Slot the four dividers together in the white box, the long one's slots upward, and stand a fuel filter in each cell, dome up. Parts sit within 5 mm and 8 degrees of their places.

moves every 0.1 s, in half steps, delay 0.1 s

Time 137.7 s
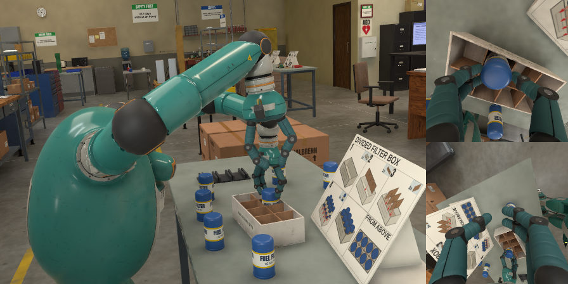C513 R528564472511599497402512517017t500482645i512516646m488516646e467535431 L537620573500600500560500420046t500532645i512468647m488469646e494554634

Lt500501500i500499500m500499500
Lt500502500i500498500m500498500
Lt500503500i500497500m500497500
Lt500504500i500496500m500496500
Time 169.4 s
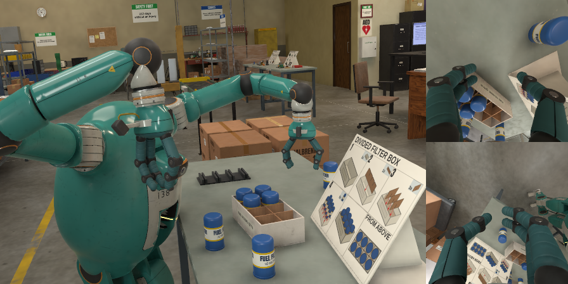C513 R472564448508599491428512569017t500482645i512516646m488516646e399535447 L569607602499600500586500449070t500544645i512457647m488457647e530544665

L563504580499538498500
L563506580501538497500e492504517
L562504578501538497500e497502508
L565504579501536497500
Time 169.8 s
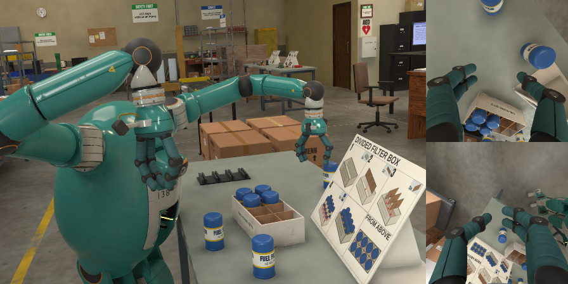C513 R472564448508599491428512569017t500482645i512516646m488516646e399535447 L583608619499600500569500428070t500544645i512457647m488457647e528545670

L563506580500536500500
L561506576500536500500
L557508571501532497500
L550512561501524497500
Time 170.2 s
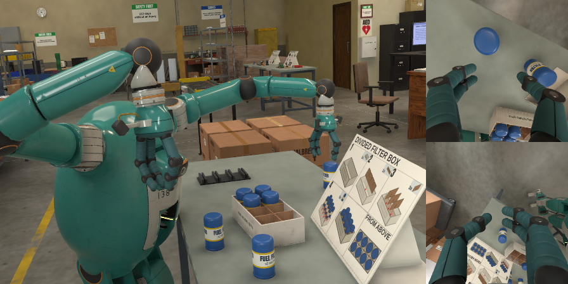C513 R472564448508599491428512569017t500482645i512516646m488516646e399535447 L598609638499600499545500411070t500544645i512457647m488457647e529549668

L536514543501514497500
L519514524502506499500
L508510509
L503506503
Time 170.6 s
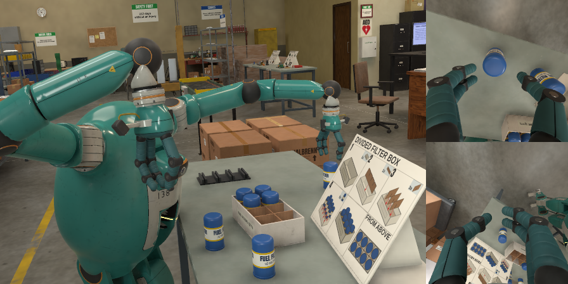C513 R472564448508599491428512569017t500482645i512516646m488516646e399535447 L603612645499600500540500408070t500544645i512457647m488457647e531551666

L500504500
hold
hold
hold
L499512503
